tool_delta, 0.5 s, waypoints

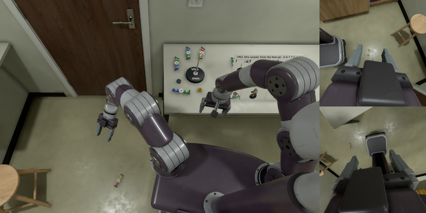R 253 826 429, 0 100 0, 98 0 -20, 94. L -298 1019 374, -32 72 -61, -88 1 47, 60. Base. Camera 1909, 1 88 48, 100 -1 0

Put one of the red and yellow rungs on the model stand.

R501501500500500500500 L500499499500500500500 B468527500
